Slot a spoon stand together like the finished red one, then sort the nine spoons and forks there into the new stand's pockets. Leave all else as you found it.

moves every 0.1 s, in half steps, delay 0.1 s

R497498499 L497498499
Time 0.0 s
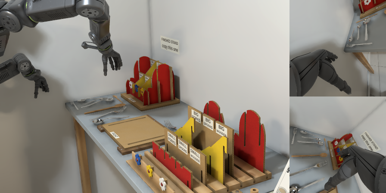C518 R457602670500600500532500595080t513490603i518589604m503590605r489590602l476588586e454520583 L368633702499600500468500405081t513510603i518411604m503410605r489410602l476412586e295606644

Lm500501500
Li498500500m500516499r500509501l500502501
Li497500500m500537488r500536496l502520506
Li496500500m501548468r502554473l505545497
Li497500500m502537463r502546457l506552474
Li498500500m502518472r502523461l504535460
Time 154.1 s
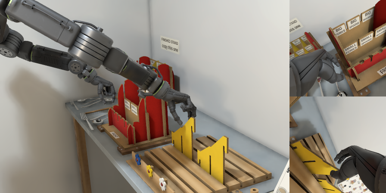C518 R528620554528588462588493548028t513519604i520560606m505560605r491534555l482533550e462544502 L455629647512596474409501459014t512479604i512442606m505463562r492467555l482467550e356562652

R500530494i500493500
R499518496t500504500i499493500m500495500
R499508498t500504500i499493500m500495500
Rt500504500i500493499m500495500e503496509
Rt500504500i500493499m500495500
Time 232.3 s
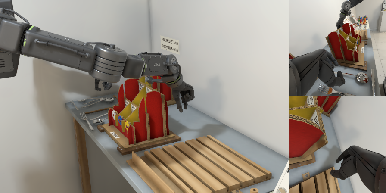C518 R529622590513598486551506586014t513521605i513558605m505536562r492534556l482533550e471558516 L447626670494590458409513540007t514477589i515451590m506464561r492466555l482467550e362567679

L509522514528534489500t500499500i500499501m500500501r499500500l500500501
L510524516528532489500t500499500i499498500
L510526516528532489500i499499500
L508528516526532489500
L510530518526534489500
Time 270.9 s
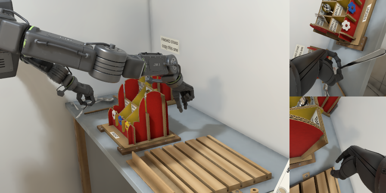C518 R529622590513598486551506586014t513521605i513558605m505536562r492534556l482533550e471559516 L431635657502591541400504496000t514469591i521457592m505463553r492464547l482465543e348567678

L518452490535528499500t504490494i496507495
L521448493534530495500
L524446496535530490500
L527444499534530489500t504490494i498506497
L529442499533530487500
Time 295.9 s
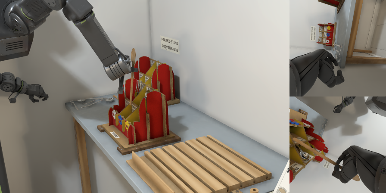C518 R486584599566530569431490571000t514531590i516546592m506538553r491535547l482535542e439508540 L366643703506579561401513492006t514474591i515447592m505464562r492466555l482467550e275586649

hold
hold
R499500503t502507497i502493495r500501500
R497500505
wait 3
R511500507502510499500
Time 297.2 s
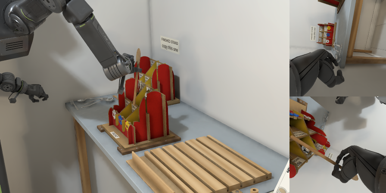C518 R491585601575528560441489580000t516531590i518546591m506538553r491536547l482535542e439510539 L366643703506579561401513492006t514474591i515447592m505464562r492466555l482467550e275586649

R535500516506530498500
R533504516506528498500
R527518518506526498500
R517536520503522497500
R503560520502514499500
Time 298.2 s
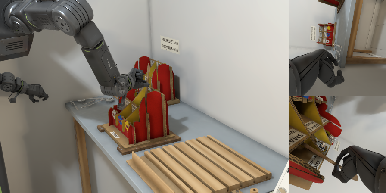C518 R499603608589523538464485592000t516531590i518546591m506538553r491536547l482535542e447528542 L366643703506579561401513492006t514474591i515447592m505464562r492466555l482467550e275586649

R489566506
R492550503t501505498i499494496
R494528502t501502499i500498499
R496512501t500499500i500501500
Rt500499500
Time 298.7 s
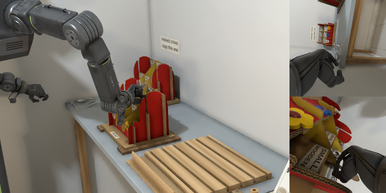C518 R497617609589523538464485592000t516531590i516546591m506538553r491536547l482535542e452539547 L366643703506579561401513492006t514474591i515447592m505464562r492466555l482467550e275586649

Rt500498500i501502500
Rt500495500i500506500m500499502r500500501l500500501
Rt499497500i499506500m500500505r500497503l500498504
Ri498504500m500500505r500498505l500499503
Rt499499500m500500505r500499503l501498505
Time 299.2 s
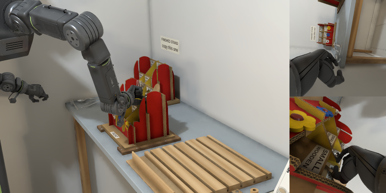C518 R497617609589524538465485592004t516527590i517551591m506537555r491535548l482535543e452540547 L366643703506579561401513492006t514474591i515447592m505464562r492466555l482467550e275586649

Rm500500504r500500502
Ri499500500m500499504r500500502l500500503
Rl500500501
Rr500500502l500500502
Rr500500502
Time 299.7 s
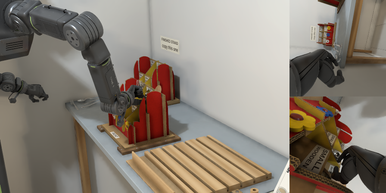C518 R497617609589524538465485592006t515526590i515552591m506536562r492534553l482533549e452539547 L366643703506579561401513492006t514474591i515447592m505464562r492466555l482467550e275586649

hold
Rr500500502
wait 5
R476490491
R449476481e484472482
R427452472e458452455 Le498502501
R420430476499498503500
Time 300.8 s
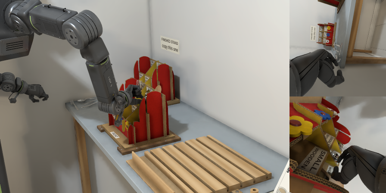C518 R494616608589524538465485592006t515526590i515552591m506536562r492534555l482533550e451537546 L366643703506579561401513492006t514474591i515447592m505464562r492466555l482467550e275586649

R425418504493492511500
R439422539486486520500
R460432570479480526500
R474442587476478529500
R479452594475476532500
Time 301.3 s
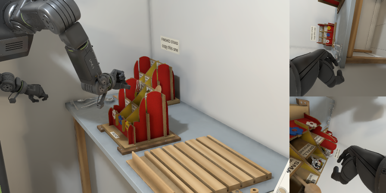C518 R479601611584535541460488591006t515526590i515552591m506536562r492534555l482533550e438523535 L365643703506579561401513492006t514474591i515447592m505464562r492466555l482467550e275587649

R479460596475478532500
R480470585477484527500
R481480574482488521500e516536503
R482486565487490517500e510560499 Le501496497
R481490563487490517500e516566505 Le503498497
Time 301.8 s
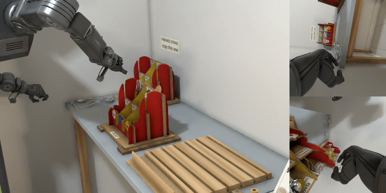C518 R475594630568560543450495586006t515526590i515552591m506536562r492534556l482533550e438523535 L366643703506579561401513492006t514474591i515447592m505464562r492466555l482467550e275586649

R475496582484490522500e548560535
R472500606479492526500e585540571
R470508624475494527500
R467516629475496527500
R465524628475498527500e607504643
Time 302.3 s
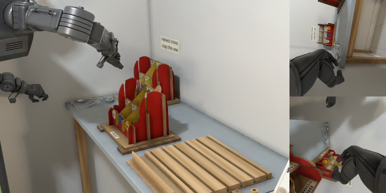C518 R469594649553576538444497583006t515526590i515552591m506536562r492534556l482533550e451534545 L366643703506579561401513492006t514474591i515447592m505464562r492466555l482467550e275586649

R462526625478498529500
R461530623480498528500
R459534622480498528500
R455542618480500528500
R455548616480502528500
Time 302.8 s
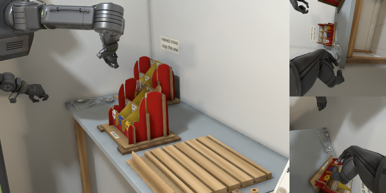C518 R462600673537590525443500582006t515526590i515552591m506536562r492534556l482533550e470535579 L366643703506579561401513492006t514474591i515447592m505464562r492466555l482467550e275586649

R455556610482506529500e507526647
R453562606482508529500e494534639
R453570600484510529500e482544628
R452576594486512528500e471558620
R452582590487514530500e460568606
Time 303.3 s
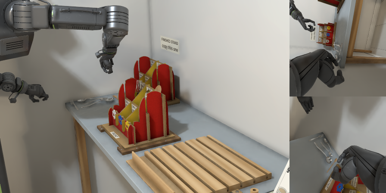C518 R450614700515599508446501584006t515526590i515552591m506536562r492534556l482533550e472541611 L366643703506579561401513492006t514474591i515447592m505464562r492466555l482467550e275586649

R453586586487514530500
R455590580488514527500
R458592575489514525500
R468592555494512519500
R480588534496508512500
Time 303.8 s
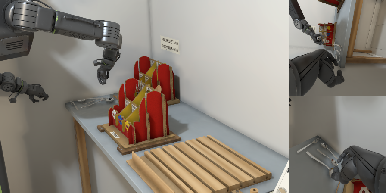C518 R440631718495600496454501589006t515526590i515552591m506536562r492534556l482533550e459558634 L366643703506579561401513492006t514474591i515447592m505464562r492466555l482467550e275586649

R492562513
R497534503
R501512497502502499500
hold
hold
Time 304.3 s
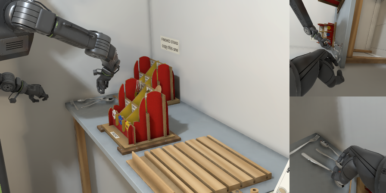C518 R436645724488599493457501590006t515526590i515552591m506536562r492534556l482533550e449568641 L366643703506579561401513492006t514474591i515447592m505464562r492466555l482467550e275586649

hold
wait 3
R501498496
R500498494
hold
hold
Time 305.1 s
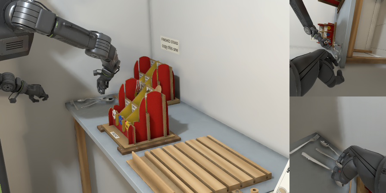C518 R437645723488599494458500591006t515526590i515552591m506536562r492534556l482533550e450568640 L366643703506579561401513492006t514474591i515447592m505464562r492466555l482467550e275586649

hold
R499512498
R501526497
R501536497
R499536498
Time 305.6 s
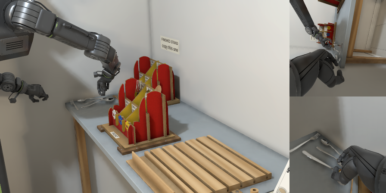C518 R437648723488599494458500591006t515526590i515552591m506536562r492534556l482533550e449570641 L366643703506579561401513492006t514474591i515447592m505464562r492466555l482467550e275586649

R499534498
R499530498
R499520498
R499510498
hold
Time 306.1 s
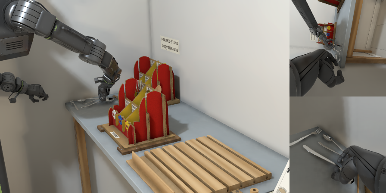C518 R437655723488599494458500591006t515526590i515552591m506536562r492534556l482533550e443574643 L366643703506579561401513492006t514474591i515447592m505464562r492466555l482467550e275586649

Rt500502500i500498500
Rt500505500i500496500
hold
Ri501496500
Rt500502500i501495500
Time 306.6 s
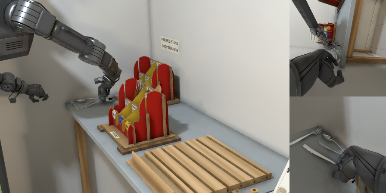C518 R437655723488599494458500591000t515530590i515549591m506536562r492534556l482533550e443575643 L366643703506579561401513492006t514474591i515447592m505464562r492466555l482467550e275586649

Rt500502500
Rt500503500i500496500
Rt500500499i500499499
Rt500503498i500497498m500500499r500500499l500500499
Rt501505496i501494496m500500497r500500497l501500498
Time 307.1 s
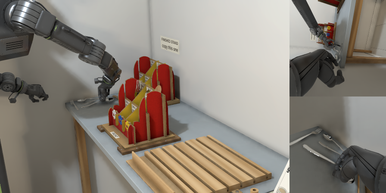C518 R437655723488599494458500591000t515531590i516545592m506536562r492534556l482533550e443575643 L366643703506579561401513492006t514474591i515447592m505464562r492466555l482467550e275586649

Rt501504498i501496498
Rt500503499m500500497l501500498
Rm500500497r500500498l500500498
Ri500497499
Rr500501498
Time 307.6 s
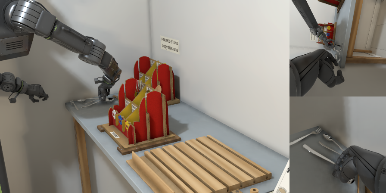C518 R437655723488599494458500591000t515531590i516544591m506536558r492534552l482533547e443575643 L366643703506579561401513492006t514474591i515447592m505464562r492466555l482467550e275586649

hold
R497496499
R497484499
R499468498e528478490
R499458498t501505498i501496498l500501499e534470489
R499460498e530472490
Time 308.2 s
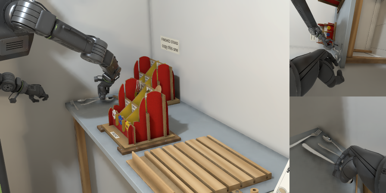C518 R437652723488599494458500591000t514531590i516544591m506536557r492535551l482533546e445573642 L366643703506579561401513492006t514474591i515447592m505464562r492466555l482467550e275586649

R497472499t501506497i501495497m500501499r500501498e517482494
R499486498t501507497i501494497m500501498l500501498
hold
Rt501508496i501493496m500500498r500501498
hold
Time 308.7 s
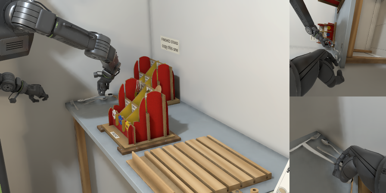C518 R437647723488599494458500591000t515532590i516544592m506537555r492535549l482535544e449569641 L366643703506579561401513492006t514474591i515447592m505464562r492466555l482467550e275586649

hold
Rt501507496m500501499l500501499
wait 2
R500486487506496492500
R500474475511490484500
R500460462517486475500
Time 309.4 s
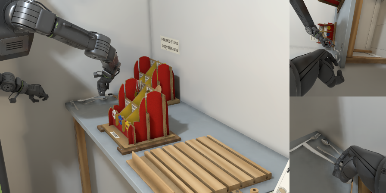C518 R437647723489599494457500590000t515532590i516544592m506538553r492536547l481536543e450569640 L366643703506579561401513492006t514474591i515447592m505464562r492466555l482467550e275586649

R499454454521484470500
R497450448523482467500
R497452446523480467500
R497452446523480467500
R497452448523480467500
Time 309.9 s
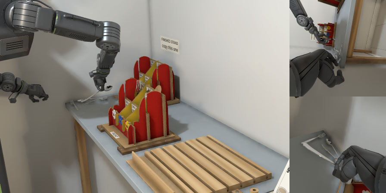C518 R438638714512599510446498584000t515532590i516544592m506538553r492536547l481536543e463556629 L366643703506579561401513492006t514474591i515447592m505464562r492466555l482467550e275586649

R499448448525482468500
R500446445525482468500
R504444442527482468500
R507442439528480470500
R509440434530480471500
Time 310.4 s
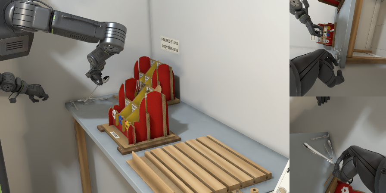C518 R439626702532589532434497575000t515532590i516544592m506538553r492536547l481536543e468556610 L366643703506579561401513492006t514474591i515447592m505464562r492466555l482467550e275586649

R509440432531480473500
R510440429531480473500
R510438429531480473500
R511438427532480475500
R512440424532478475500
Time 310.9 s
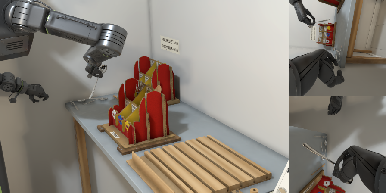C518 R442612688542571557423495563000t515532590i516544592m506538553r492536547l481536543e468554586 L366643703506579561401513492006t514474591i515447592m505464562r492466555l482467550e275586649

R519444418532480477500
R525450411532480477500
R526462415526484483500
R524476427516486486500
R523486437511490490500
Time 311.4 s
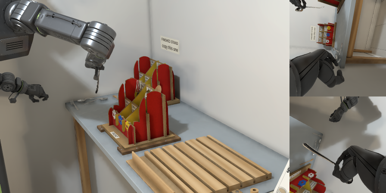C518 R446599671542547577414495550000t515532590i516544592m506538553r492536547l481536543e459548559 L366643703506579561401513492006t514474591i515447592m505464562r492466555l482467550e275586649

R523490444512492492500
R525488437515490493500
R531482422518488492500e503390489 Le500500500
R539480409520490489500e517362513
R557478399520502489500e511368520
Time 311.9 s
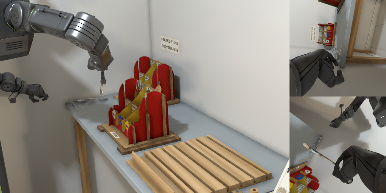C518 R450595656536537585409496541000t515532590i516544592m506538553r492536547l481536543e453537548 L366643703506579561401513492006t514474591i515447592m505464562r492466555l482467550e275586649

R565482392514512491500
R571486390508524493500
R573490391503532497500
R574492393501536497500
R570494401501536497500
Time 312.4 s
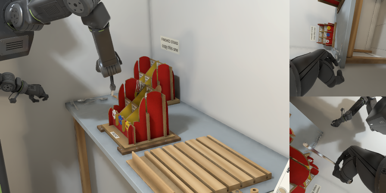C518 R464591633545527585412497548000t515532590i516544592m506538553r492536547l481536543e454513552 L366643703506579561401513492006t514474591i515447592m505464562r492466555l482467550e275586649

R559496417499532498500
R543498439500524500500
R524498465
hold
hold
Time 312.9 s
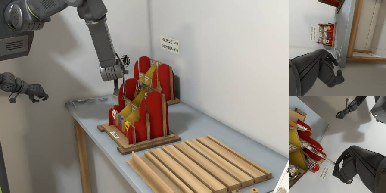C518 R477590616561526574424497564000t515532590i516544592m506538553r492536547l481536543e451507551 L366643703506579561401513492006t514474591i515447592m505464562r492466555l482467550e275586649

R498500501499502498500
hold
hold
R498498501
hold
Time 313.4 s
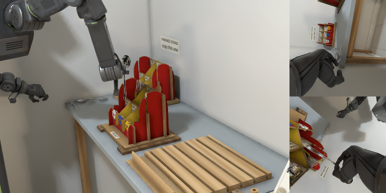C518 R477590615563526573424497565000t515532590i516544592m506538553r492536547l481536543e451507551 L366643703506579561401513492006t514474591i515447592m505464562r492466555l482467550e275586649

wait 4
R497500505
hold
hold
hold
R515498514497508499500
R532498525496516495500
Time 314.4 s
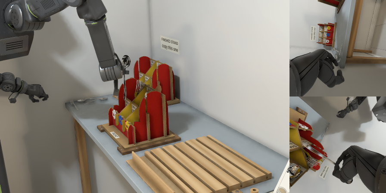C518 R477591616563526573425497566000t515532590i516544592m506538553r492536547l481536543e451507551 L366643703506579561401513492006t514474591i515447592m505464562r492466555l482467550e275586649

R546500537495522491500
R551502538494522487500
R549514532492522490500
R541530520493520492500
R524552502496514495500
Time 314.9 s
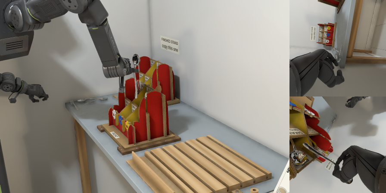C518 R488592622575524562436505576000t515532590i516544592m506538553r492536547l481536543e451512549 L366643703506579561401513492006t514474591i515447592m505464562r492466555l482467550e275586649

R508570487
R499582477499502498500
R496586476
R496582480
R495574485
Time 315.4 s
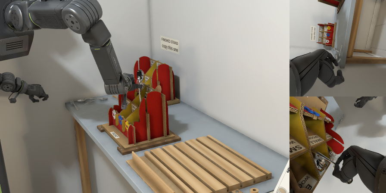C518 R490609619578523558439507579000t515532590i516544592m506538553r492536547l481536543e453527547 L366643703506579561401513492006t514474591i515447592m505464562r492466555l482467550e275586649

R495558491
R496544495t501505497i501494496
R497526499t500502499i500498499
Rt500499500i500501500
Rt500499500i500502500
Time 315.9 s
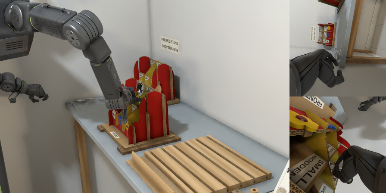C518 R489619617578523558439507579000t515532590i516544592m506538553r492536547l481536543e452539547 L366643703506579561401513492006t514474591i515447592m505464562r492466555l482467550e275586649

Rt500498500i500503500
Rt500497500i500503500
Rt500494500i499507500m500499503r500499502l500500501
Rt500496500m500499506r500498503l501498503
Rm500498506r500497504l501497504
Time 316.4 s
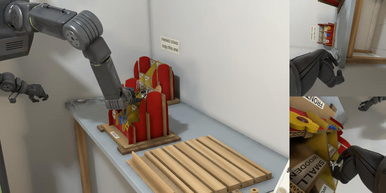C518 R489620617578523558439507579004t515527590i515550592m506537555r492536548l481536543e452539547 L366643703506579561401513492006t514474591i515447592m505464562r492466555l482467550e275586649

Rm500499506r500499505l501498504
Rl500500503
Rl500500502
Rr500500502
Rl500500501
Rl500500501
Rr500500501
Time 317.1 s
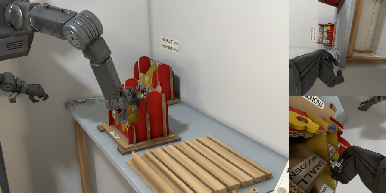C518 R490620617578523558439507579006t514526590i515553592m506536562r492534555l482533549e452539547 L366643703506579561401513492006t514474591i515447592m505464562r492466555l482467550e275586649

R493498498
R476488485
R452476472
R429452465
R416436471499498504500
R415452512496492514500
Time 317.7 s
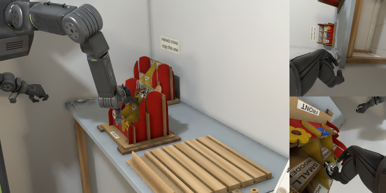C518 R483616613578524558439507579006t514526590i515553592m506536562r492534556l482533550e452532547 L366643703506579561401513492006t514474591i515447592m505464562r492466555l482467550e275586649

R420484558494486525500
R429514596494482532500
R434528611492482534500
R438534616491482535500
R438534616489484535500m499500501
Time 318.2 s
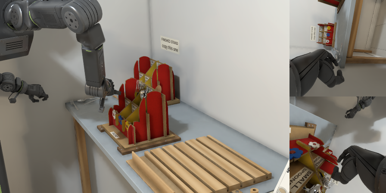C518 R465614624567539563432499573006t514526590i515553592m506536562r492534556l482533550e453528547 L366643703506579561401513492006t514474591i515447592m505464562r492466555l482467550e275586649

R438532618486486534500
R439530620484490533500
R438530624483492531500
R436528625481494532500e437680527
R436528623479498532500
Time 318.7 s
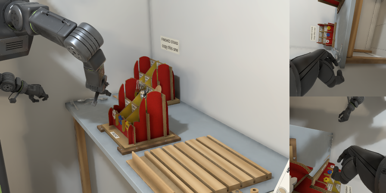C518 R452622650549560563427489568006t514526590i515553592m505536562r492534556l482533550e451552549 L366643703506579561401513492006t514474591i515447592m505464562r492466555l482467550e275586649

R443526618477502531500
R450526620474506528500
R454526627473508526500
R458524632473510526500
R463522635473512526500
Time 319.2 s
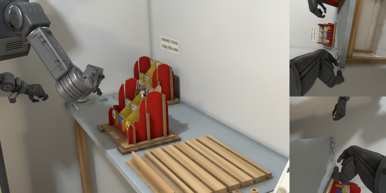C518 R438629677533580550431485571006t514526590i515553592m505536562r492534556l482533550e435589567 L366643703506579561401513492006t514474591i515447592m505464562r492466555l482467550e275586649

R471520634472516524500
R476518635472518522500e472536668
R485518636473522520500
R490516639473524520500e487490669
R496518639472524518500e499464667
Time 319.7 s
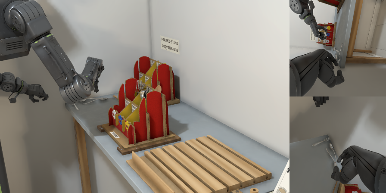C518 R432635703523593530441489580006t514526590i515553592m505536562r492534556l482533550e429601604 L366643703506579561401513492006t514474591i515447592m505464562r492466555l482467550e275586649

R497524630474524517500
R500542599479520513500
R498556564488514508500e484462590
R499546530
hold
